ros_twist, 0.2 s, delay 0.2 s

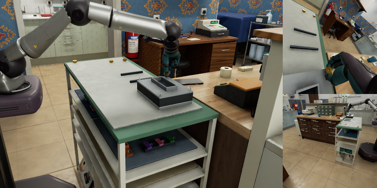R 711 -67 943, -1 0 -100, 51 86 0, 16, tips 15 32 123, 23 63 125, 6 62 124, -10 40 63, -21 39 57. Base. Camera 236 -1030 1294, 32 86 -40, 94 -34 2

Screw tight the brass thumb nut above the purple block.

twist: {linear: {x: -0.003, y: 0.002, z: -0.004}, angular: {x: -0.01, y: 0.01, z: -1.80}}
gripper: {position: 0.001}
thumb: {thumb_x: 0.003, thumb_y: 0.007, thumb_z: -0.007}
index: {index_x: 0.000, index_y: 0.000, index_z: 0.000}
middle: {middle_x: -0.002, middle_y: 0.000, middle_z: -0.004}
ring: {ring_x: 0.001, ring_y: 0.002, ring_z: -0.013}
little: {little_x: 0.000, little_y: 0.000, little_z: 0.000}
cmd_vel: {linear: {x: 0.000, y: 0.000}, angular: {z: 0.00}}
